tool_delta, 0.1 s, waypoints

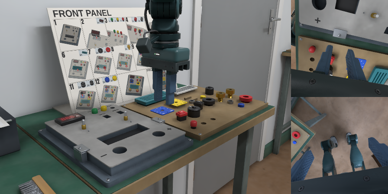R 527 -1 836, 0 100 0, 99 0 15, 110. L 42 200 629, -1 100 0, -68 0 74, 28. Base. Camera 269, 0 30 95, 100 1 0

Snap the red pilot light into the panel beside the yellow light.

R500500500 L471447517500500500500 B501500500
